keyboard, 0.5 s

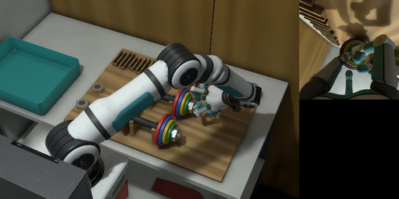R 138 1252 1176, -64 58 50, -75 -36 -55, 21, tips 0 0 147, 26 -8 108, 16 22 108, -16 22 109, -26 -8 108. Base. Camera 1354, -2 73 69, 100 3 0

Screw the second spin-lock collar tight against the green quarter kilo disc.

> a4 f10 s6 thumb 0 1 0
